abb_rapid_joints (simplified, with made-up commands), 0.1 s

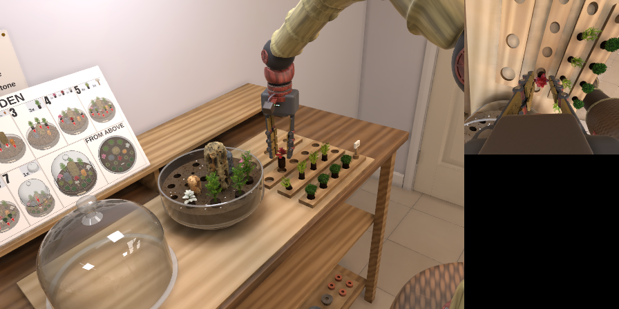R joints 45 28 26 72 0 53 46, 504 -477 91, 0 1 -100, -100 3 0, 34. Torso joints 247. Camera 223 422 644, 38 -77 -51, -92 -39 -9
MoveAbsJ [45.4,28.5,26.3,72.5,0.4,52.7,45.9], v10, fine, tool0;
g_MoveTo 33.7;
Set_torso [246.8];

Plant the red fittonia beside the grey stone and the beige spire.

MoveAbsJ [43.6,26.0,24.5,72.7,0.4,56.8,38.6], v300, fine, tool0;
g_MoveTo 27.2;
